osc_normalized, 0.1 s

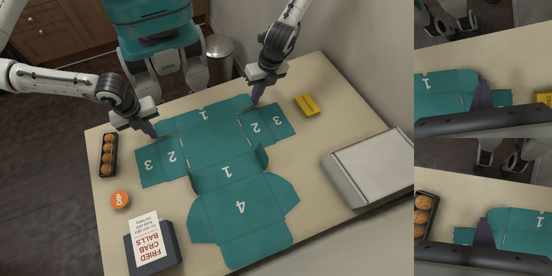R 409 -133 818, -1 11 -99, 0 99 11, 0. L 408 250 819, 0 -11 -99, -1 99 -11, 0. Camera 806 -36 1471, -43 10 -90, 33 94 -5

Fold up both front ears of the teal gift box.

[0.001, 0.044, 0.054, 0.022, 0.012, 0.001, 1.00, 0.000, -0.037, 0.050, -0.014, 0.005, 0.002, 1.00]
